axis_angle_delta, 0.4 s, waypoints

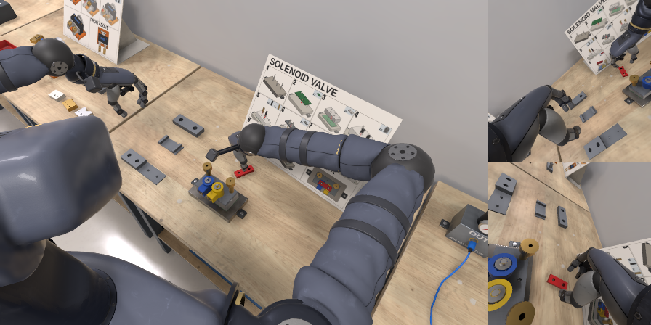R 558 -31 78, 1 -6 -100, 83 56 -2, 25, tips 15 19 124, 15 75 125, 6 43 74, -10 40 66, -21 39 60. L 543 254 250, 0 0 -100, -86 50 0, 38, tips 16 -20 124, 24 -73 125, 6 -74 125, -10 -40 66, -21 -39 60. Base. Camera 22 -191 799, 59 16 -79, 23 -97 -3

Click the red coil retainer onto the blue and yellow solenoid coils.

right position: 1.4 -0.5 -3.7; rotation: 0.46 0.18 0.87 6.9; thumb: 0.0 0.0 0.0; index: 0.0 0.0 0.0; middle: 0.0 0.0 0.0; ring: 0.0 0.0 0.0; little: 0.0 -0.1 0.0
left position: 0.1 0.0 0.0; gripper: 3.9; thumb: 0.0 0.0 0.0; index: 0.0 0.0 0.0; middle: 0.0 0.0 0.0; ring: 0.0 0.0 0.0; little: 0.0 0.0 0.0
base: 0.0 0.0 -0.1
